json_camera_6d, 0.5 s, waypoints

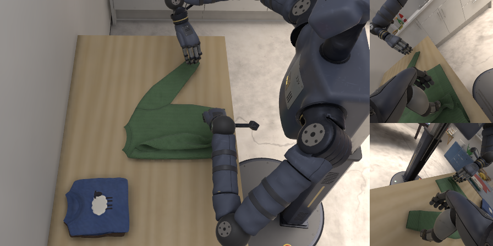R 23 -275 1657, -4 54 84, 53 72 -44, 65, tips 15 7 124, 21 86 126, 4 87 125, -13 87 121, -27 89 109. L 115 23 1485, -4 51 86, 5 86 -51, 42, tips 15 -18 124, 21 -75 125, 4 -75 125, -13 -76 122, -28 -78 109. Base. Camera 1327, 4 -54 -84
{"right": {"position": [0.023, -0.275, 1.657], "rotation": [0.846, -0.431, 0.315, 0.532, 0.723, -0.441], "gripper": 0.065, "thumb": [0.015, 0.007, 0.124], "index": [0.021, 0.086, 0.126], "middle": [0.004, 0.087, 0.125], "ring": [-0.013, 0.087, 0.121], "little": [-0.027, 0.089, 0.109]}, "left": {"position": [0.115, 0.023, 1.485], "rotation": [0.998, -0.023, 0.065, 0.053, 0.857, -0.512], "gripper": 0.042, "thumb": [0.015, -0.018, 0.124], "index": [0.021, -0.075, 0.125], "middle": [0.004, -0.075, 0.125], "ring": [-0.013, -0.076, 0.122], "little": [-0.028, -0.078, 0.109]}, "base": [0.000, 0.000, 0.000]}

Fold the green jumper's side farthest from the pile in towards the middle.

{"right": {"position": [0.025, -0.260, 1.688], "rotation": [0.694, -0.590, 0.412, 0.719, 0.598, -0.354], "gripper": 0.065, "thumb": [0.015, 0.007, 0.124], "index": [0.021, 0.087, 0.126], "middle": [0.004, 0.087, 0.125], "ring": [-0.013, 0.088, 0.121], "little": [-0.027, 0.089, 0.109]}, "left": {"position": [0.121, -0.035, 1.515], "rotation": [0.998, -0.007, 0.059, 0.037, 0.848, -0.529], "gripper": 0.042, "thumb": [0.015, -0.018, 0.125], "index": [0.021, -0.076, 0.125], "middle": [0.004, -0.075, 0.125], "ring": [-0.012, -0.076, 0.122], "little": [-0.027, -0.078, 0.109]}, "base": [0.000, 0.000, 0.000]}
